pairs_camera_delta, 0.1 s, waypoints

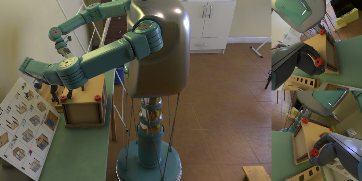R -366 -119 1344, 1 82 57, 70 40 -59, 41, tips 15 20 124, 24 75 126, 6 75 125. L -356 35 1125, 0 83 56, -82 33 -47, 40, tips 16 -19 125, 24 -75 126, 6 -74 125. Base. Camera 1597, -1 -82 -57

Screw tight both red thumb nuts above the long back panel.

R: position x=+0 y=+1 z=+0 rotation rx=+0.3 ry=-20.0 rz=-13.2 grip=+1 thumb thumb_x=+0 thumb_y=+0 thumb_z=+0 index index_x=+0 index_y=+0 index_z=+0 middle middle_x=+1 middle_y=+0 middle_z=+0 | L: position x=+0 y=+0 z=-1 rotation rx=+0.4 ry=-19.3 rz=-13.4 grip=-2 thumb thumb_x=-1 thumb_y=-3 thumb_z=+0 index index_x=+0 index_y=+1 index_z=+0 middle middle_x=+0 middle_y=+1 middle_z=+0 | base forward=+0 left=+0 turn_left=+0.0
